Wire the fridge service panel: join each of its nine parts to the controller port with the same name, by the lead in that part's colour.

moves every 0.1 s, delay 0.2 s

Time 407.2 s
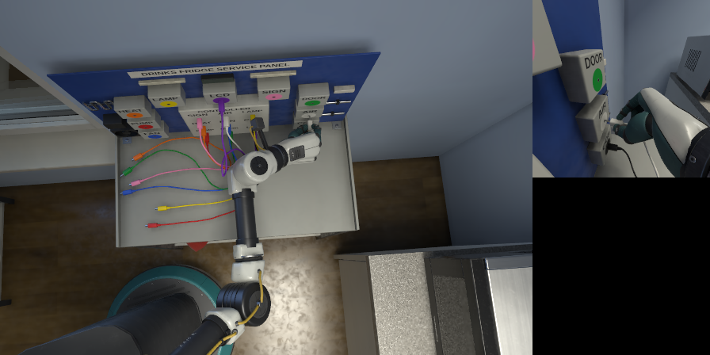C580 R534771333524573564596474493001t514536624i516558625m507545563r490543556l478541551e491753224

R498498495
Rt503512497i502488496
R498498497t502507498i501493498r500500499
Rt502506498i501494498r499500500
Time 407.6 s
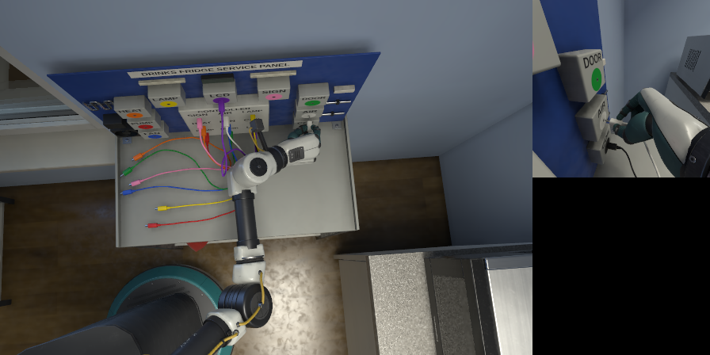C580 R533771332524573565596474494001t515536624i516558625m507545563r490543556l478541551e492753223

R498497500t501506498m500500501r500500501l501500501
R499498501
R499498502t499505499m500500502
R499498503t499504499i500497499m500500501
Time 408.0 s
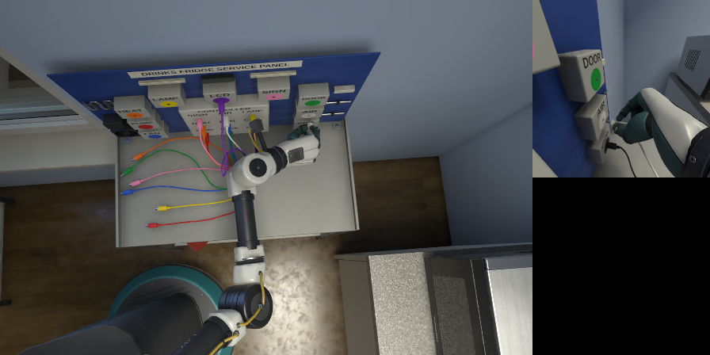C580 R533771332524573565596474493000t517539623i517554624m507545563r490543557l478541551e492753222

R499498503t499499502i500501502m500499510r500497509l500498508
Rt499500502i500500502
R499498500t499501501i500499501
Rt500501500
